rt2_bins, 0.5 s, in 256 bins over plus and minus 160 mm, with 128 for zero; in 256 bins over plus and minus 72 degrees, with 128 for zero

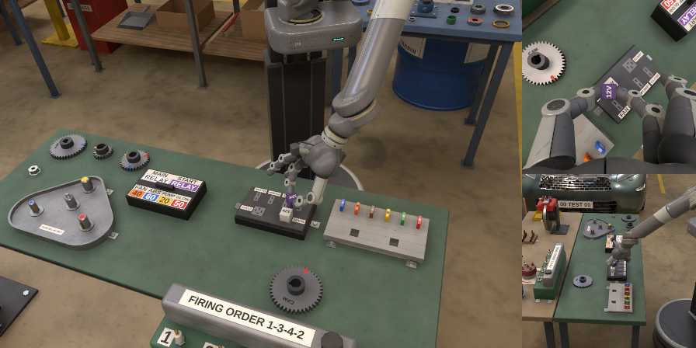R 635 -127 119, 8 -52 -85, -97 -24 5, 20, tips 0 -23 174, 30 94 176, 0 20 177, -30 95 176. Base. Camera 1395 -250 914, -73 4 -68, 12 99 -7

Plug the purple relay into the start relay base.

0 104 72 124 129 128 65 246 128 128 128 128 128 128 128 128 128 128 128 128 128 128 128
